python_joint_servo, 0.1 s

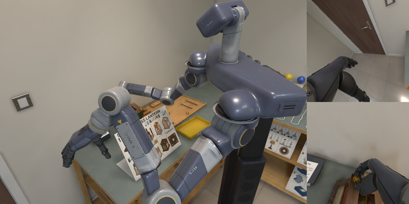R joints 52 50 -41 53 3 -69 51, 549 -588 209, 0 0 -100, 39 -92 0, 16, tips 10 31 124, 24 62 125, 6 63 125, -10 42 56, -22 42 51. L joints 28 69 -32 98 36 -115 25, 536 210 504, 0 0 -100, -100 0 0, 96, tips 15 12 123, 21 -106 124, 4 -106 125, -13 -107 122, -28 -104 102. Torso joints 722. Base. Camera 338 689 963, -3 -87 -49, -100 6 -4
right.servo_j([0.910, 0.877, -0.708, 0.917, 0.047, -1.204, 0.882])
right.gripper.move(0.016)
right.move_thumb(0.010, 0.031, 0.124)
right.move_index(0.024, 0.062, 0.125)
right.move_middle(0.006, 0.063, 0.125)
right.move_ring(-0.010, 0.042, 0.056)
right.move_little(-0.022, 0.042, 0.051)
left.servo_j([0.490, 1.201, -0.559, 1.714, 0.630, -2.011, 0.437])
left.gripper.move(0.096)
left.move_thumb(0.015, 0.012, 0.123)
left.move_index(0.021, -0.106, 0.124)
left.move_middle(0.004, -0.106, 0.125)
left.move_ring(-0.013, -0.107, 0.122)
left.move_little(-0.028, -0.104, 0.102)
torso.move(0.722)
base.move(0.000, 0.000, 0.000)

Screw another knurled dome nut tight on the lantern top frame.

right.servo_j([0.909, 0.878, -0.707, 0.915, 0.045, -1.207, 0.884])
right.gripper.move(0.001)
right.move_thumb(0.022, 0.054, 0.116)
right.move_index(0.022, 0.051, 0.122)
right.move_middle(0.006, 0.053, 0.121)
right.move_ring(-0.010, 0.043, 0.056)
right.move_little(-0.021, 0.041, 0.051)
left.servo_j([0.490, 1.201, -0.559, 1.715, 0.630, -2.012, 0.438])
